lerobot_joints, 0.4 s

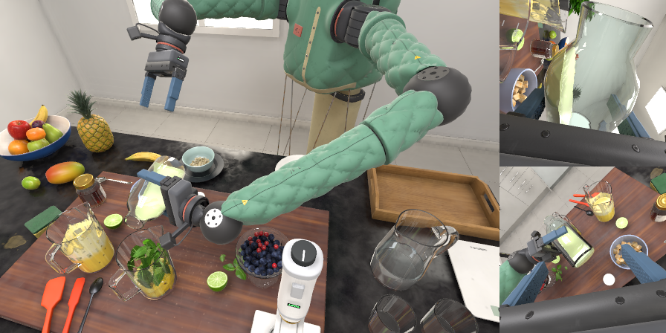R joints 96 5 -84 83 -116 67 -110, 872 311 404, 55 39 -74, 31 -92 -25, 110. L joints 96 58 -119 75 27 49 -33, 962 429 259, 50 -87 -4, -6 -8 99, 83. Torso joints 792. Camera 967 926 718, -36 -64 -67, -86 51 -2
{"right_j1.pos": 96.1, "right_j2.pos": 5.3, "right_j3.pos": -84.2, "right_j4.pos": 83.5, "right_j5.pos": -115.9, "right_j6.pos": 66.5, "right_j7.pos": -109.8, "right_grip.pos": 100, "left_j1.pos": 96.4, "left_j2.pos": 57.9, "left_j3.pos": -119.0, "left_j4.pos": 75.0, "left_j5.pos": 27.2, "left_j6.pos": 48.6, "left_j7.pos": -33.4, "left_grip.pos": 75, "t1.pos": 792.0}

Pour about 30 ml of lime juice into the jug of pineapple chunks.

{"right_j1.pos": 96.1, "right_j2.pos": 5.3, "right_j3.pos": -84.2, "right_j4.pos": 83.5, "right_j5.pos": -115.9, "right_j6.pos": 66.5, "right_j7.pos": -109.8, "right_grip.pos": 100, "left_j1.pos": 96.5, "left_j2.pos": 58.0, "left_j3.pos": -118.9, "left_j4.pos": 75.3, "left_j5.pos": 27.2, "left_j6.pos": 48.5, "left_j7.pos": -33.3, "left_grip.pos": 66, "t1.pos": 792.2}
